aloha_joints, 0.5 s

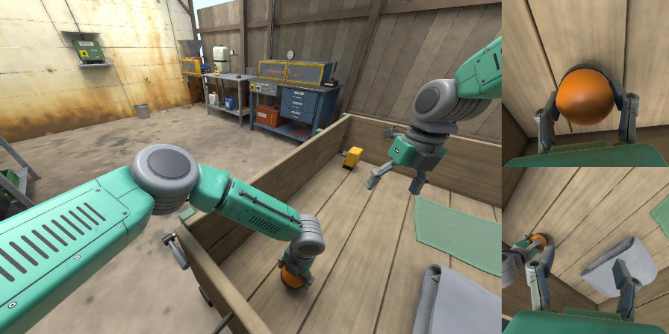R joints 155 7 -7 111 -5 -43 5, 456 -363 913, 0 0 -100, -17 -98 0, 90. L joints 89 -17 58 80 -86 -59 56, 368 -135 625, 1 0 -100, -64 -77 0, 76. Torso joints 189. Base. Camera 131 -3 1209, 82 1 -58, 1 -100 0
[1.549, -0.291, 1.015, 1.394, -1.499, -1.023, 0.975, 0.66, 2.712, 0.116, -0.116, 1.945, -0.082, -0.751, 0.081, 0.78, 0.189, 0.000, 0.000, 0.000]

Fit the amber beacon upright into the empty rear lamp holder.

[1.751, -0.220, 1.188, 1.529, -1.367, -1.162, 0.977, 0.59, 2.712, 0.115, -0.116, 1.945, -0.082, -0.751, 0.081, 0.78, 0.189, 0.000, 0.000, 0.000]
